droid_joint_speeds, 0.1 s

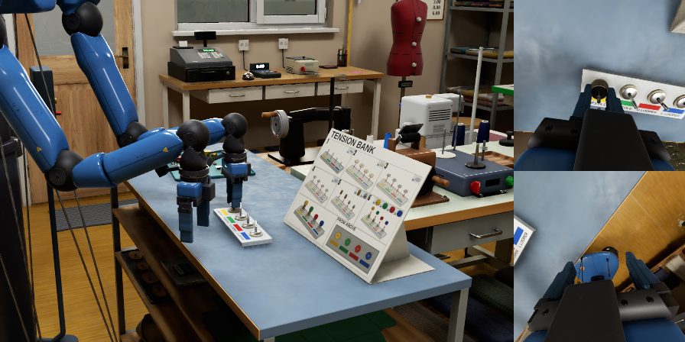R joints -9 23 91 0 -114 9, 555 -139 102, 0 0 -100, 0 -100 0, 94. L joints 0 17 90 0 -107 36, 536 218 48, 0 0 -100, 59 -81 0, 29. Torso joints 745. Base. Camera 1058 -1392 652, -26 92 -29, 96 27 1

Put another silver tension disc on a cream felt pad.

[0.00, 0.00, 0.00, 0.00, 0.00, 0.00, 0.00, 0.00, -0.02, -0.11, 0.00, 0.13, 0.00, 0.76, 0.000, 0.000, 0.000, 0.00]
